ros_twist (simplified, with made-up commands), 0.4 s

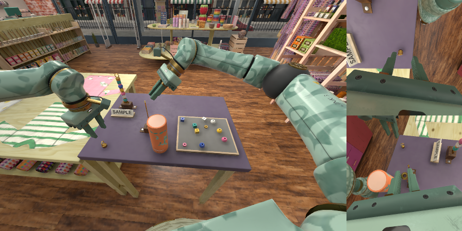R 523 -30 1198, -9 71 -70, 99 13 1, 17. L 460 198 1114, -1 0 -100, -87 49 1, 38. Base. Camera 117 -19 1472, 70 -16 -70, -23 -97 0

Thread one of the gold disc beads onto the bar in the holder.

right_twist: {linear: {x: 0.019, y: 0.070, z: -0.010}, angular: {x: 0.01, y: 0.02, z: 0.00}}
right_gripper: {position: 0.013}
left_twist: {linear: {x: 0.000, y: 0.000, z: 0.000}, angular: {x: 0.00, y: 0.00, z: 0.00}}
left_gripper: {position: 0.038}
cmd_vel: {linear: {x: 0.000, y: 0.000}, angular: {z: 0.000}}
